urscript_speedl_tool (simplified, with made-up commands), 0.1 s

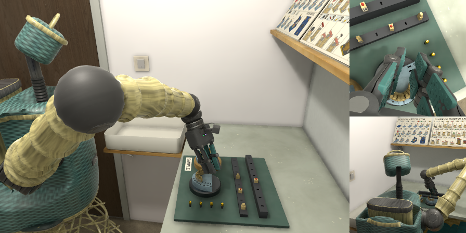R 111 526 746, 33 89 -32, -72 2 -70, 19. Base. Camera 646, -1 40 91, 100 4 0

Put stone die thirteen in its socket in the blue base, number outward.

speedl(in_tool([0.041, -0.156, 0.024, -0.68, 0.06, 1.16]), a=5)
rq_move(212)
set_base([0.000, 0.000, 0.00])
